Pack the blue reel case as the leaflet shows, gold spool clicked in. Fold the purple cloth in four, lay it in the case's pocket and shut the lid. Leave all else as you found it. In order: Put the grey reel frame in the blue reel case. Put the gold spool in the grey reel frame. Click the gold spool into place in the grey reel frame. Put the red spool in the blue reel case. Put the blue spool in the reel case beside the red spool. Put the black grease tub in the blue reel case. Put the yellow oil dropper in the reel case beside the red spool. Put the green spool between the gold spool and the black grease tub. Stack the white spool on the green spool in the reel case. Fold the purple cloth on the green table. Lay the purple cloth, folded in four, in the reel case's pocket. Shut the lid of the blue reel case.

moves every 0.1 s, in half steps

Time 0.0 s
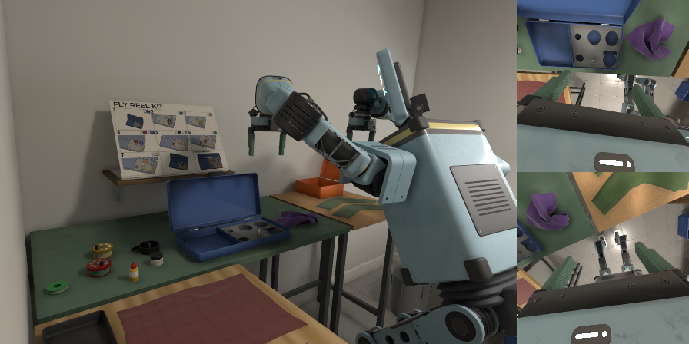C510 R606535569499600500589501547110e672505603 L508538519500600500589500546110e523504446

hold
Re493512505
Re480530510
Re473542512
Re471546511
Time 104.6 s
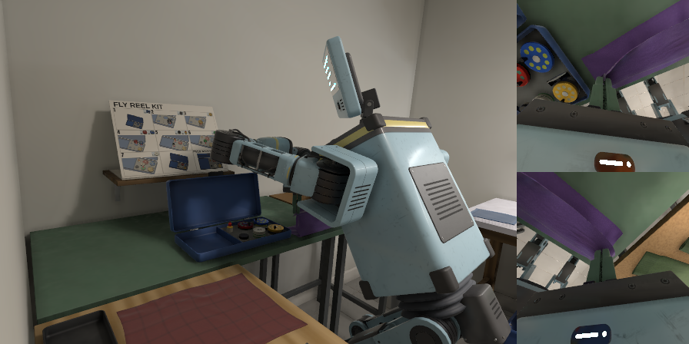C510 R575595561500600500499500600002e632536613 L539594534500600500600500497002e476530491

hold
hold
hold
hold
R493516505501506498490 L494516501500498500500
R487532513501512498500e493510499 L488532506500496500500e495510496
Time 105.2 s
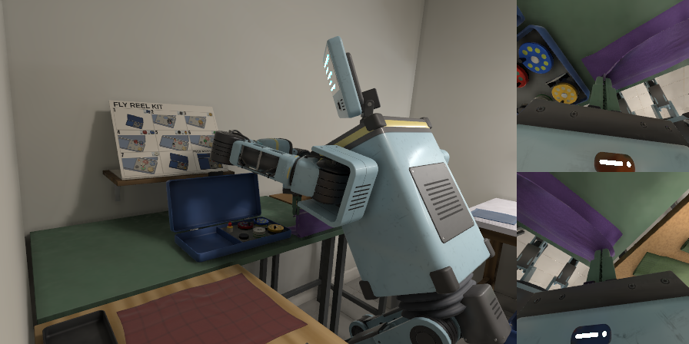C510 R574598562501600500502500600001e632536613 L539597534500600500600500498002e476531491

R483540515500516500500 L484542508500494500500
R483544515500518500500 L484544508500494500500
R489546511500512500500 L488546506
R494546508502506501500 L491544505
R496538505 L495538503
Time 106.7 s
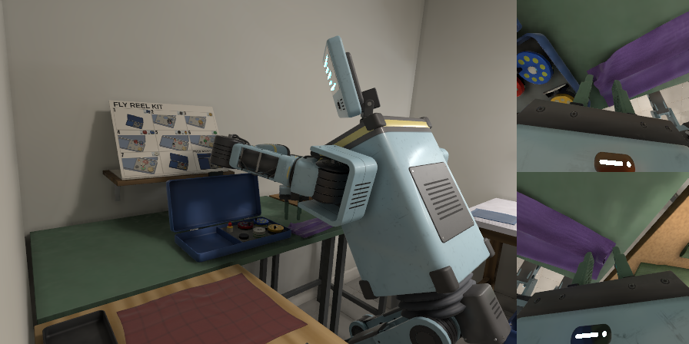C510 R572604571500600500512499599035e635541614 L537601538500600501600500503035e476534492

R508464529500502500500e527480501 L527472508500482500500
R510464533500506500500e530486501 L527476508500472500500
R512464537500510500500e531482499 L530476511500466500500
R515458545500516500500 L531474512500464500500
R516452554500518500500 L534472512500464500500
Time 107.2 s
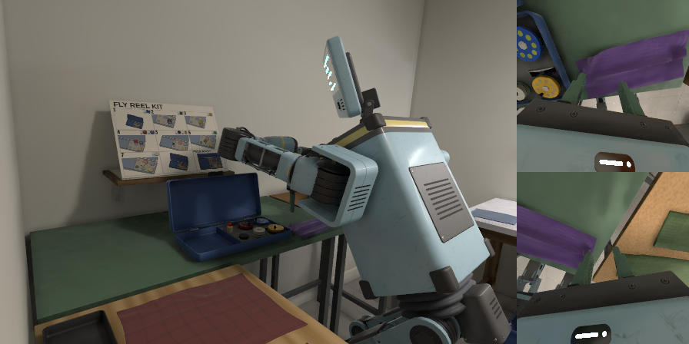C510 R575593582500600500522500598035e644535614 L545594541500600500595500531065e481528498

R518452558500518500500 L539474512500462500500
R519452560500518500500 L540472514500464500500
R518460555500516500500 L539474515500466500500
R515466550501514498500 L539476512500468500500
R512474537501510498500 L531480512500474500500
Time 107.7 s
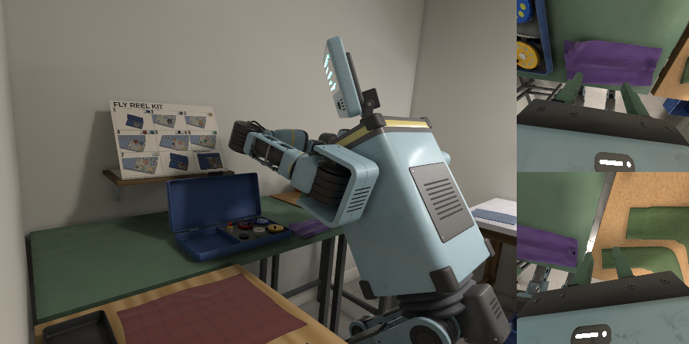C510 R579582596500600500536500593035e654532613 L556587544500600500581500559069e489523505

R507480526500506500500 L524486509501482498500
R505490514 L512492504501490498500
L504498501e504492501
hold
hold
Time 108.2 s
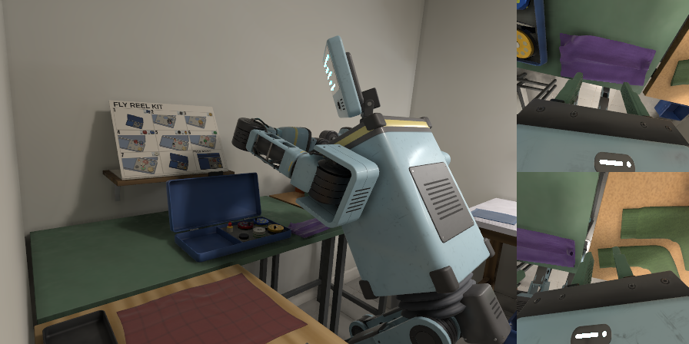C510 R580580599500600500537500593035e656532612 L558585545500600501577499564069e492521507

R500500500
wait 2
L503522500
L506548499498498499500
L509574502498496499500
L512586501500494500500
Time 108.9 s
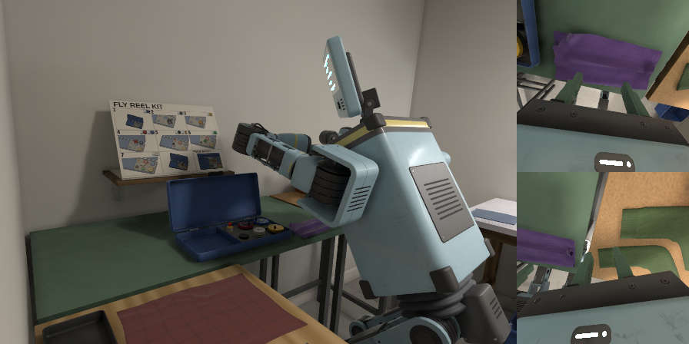C510 R580580599500600500537500593035e656532612 L559595545501600500576500565069e492526510

L510582500e511540521
L508566499500496500500e514530518
L506548499
L503536500
L500520500
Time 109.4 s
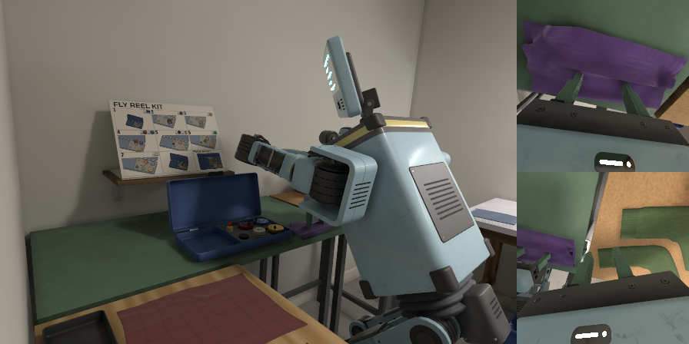C510 R580580599500600500537500593035e656532612 L561611545500600500574500568069e494535514

hold
L500502500500500500493
hold
hold
L500502500500500500504
hold
